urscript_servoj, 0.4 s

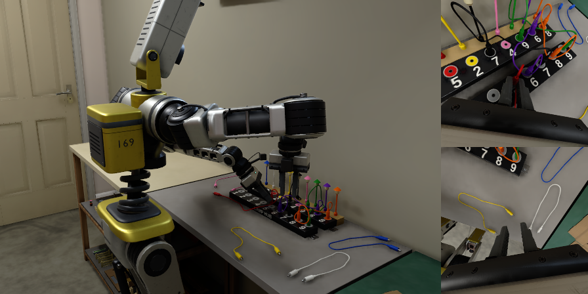R joints 115 65 -123 125 92 -76 21, 355 -263 197, 0 -1 -100, 58 -81 1, 25. L joints 47 26 -75 95 34 -48 28, 492 -15 62, 48 -47 -74, -70 -71 0, 10. Torso joints 473. Base. Camera -415 -1078 643, 53 81 -27, 84 -55 -1
servoj([2.0039, 1.1265, -2.1497, 2.1751, 1.6140, -1.3212, 0.3665]) # right
rq_move(198) # right
servoj([0.8249, 0.4562, -1.3149, 1.6605, 0.5877, -0.8447, 0.4847]) # left
rq_move(232) # left
set_torso([0.473])
set_base([0.000, 0.000, 0.0000])

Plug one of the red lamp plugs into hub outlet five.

servoj([2.0036, 1.1272, -2.1494, 2.1743, 1.6157, -1.3208, 0.3648]) # right
servoj([0.8833, 0.4797, -1.3748, 1.6331, 0.7829, -0.7504, 0.2639]) # left
rq_move(255) # left
